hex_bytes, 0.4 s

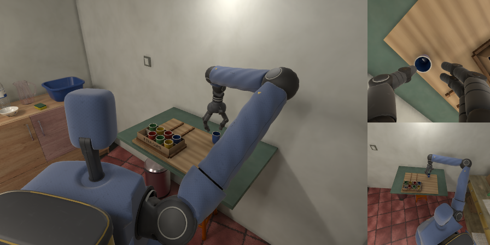R 203 667 1120, -1 100 0, -100 -1 -9, 57, tips 0 -41 177, 15 39 178, -15 39 178. Camera 803, 1 49 87, 100 -2 0

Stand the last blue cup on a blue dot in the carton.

80E74689B8008008009EF800800800800800800800800800
